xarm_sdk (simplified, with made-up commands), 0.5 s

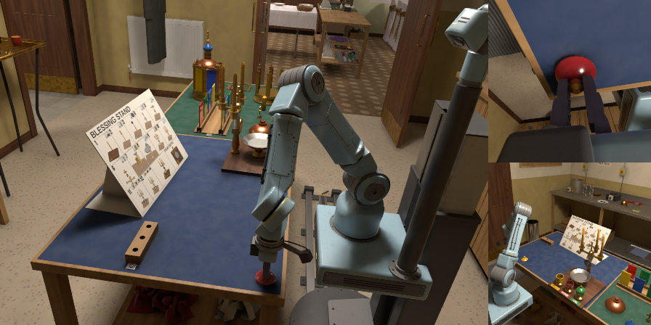R 334 351 35, 0 0 -100, -1 -100 0, 15. Base. Camera 331 1065 731, 9 -87 -48, -99 -14 6
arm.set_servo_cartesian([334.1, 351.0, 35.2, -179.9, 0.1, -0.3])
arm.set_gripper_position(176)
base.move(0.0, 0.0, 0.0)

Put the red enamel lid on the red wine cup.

arm.set_servo_cartesian([334.4, 345.0, 56.2, -179.9, 0.1, -0.3])
arm.set_gripper_position(100)
base.move(0.0, 0.2, 0.0)
